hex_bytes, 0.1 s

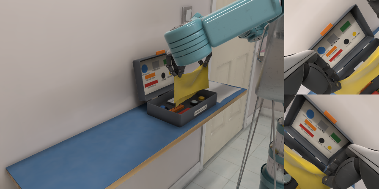R 265 291 1057, 0 100 0, -70 0 71, 0, tips 16 29 124, 20 44 123, 5 44 124. L 129 291 922, 0 100 0, 70 0 -71, 0, tips 16 -29 124, 21 -43 123, 5 -42 123. Base. Camera 488, -1 38 92, 100 3 0

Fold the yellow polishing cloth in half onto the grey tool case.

800800800800800800FFF800800800800800800800800800800800800800800800FFF800800800800800800800800800800800800
